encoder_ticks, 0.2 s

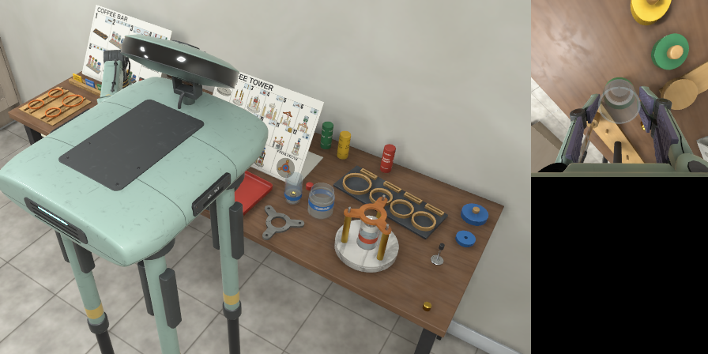R joints -93 93 87 52 -91 -95 161, 490 622 77, 0 -1 -100, 87 -50 0, 61. Torso joints 605. Base. Camera -608 -697 1253, 63 40 -66, 55 -83 2
991,3107,3035,2637,1016,971,3881,61,605,0,0,2048

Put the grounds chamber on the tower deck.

990,3107,3035,2638,1017,971,3880,51,605,0,0,2048
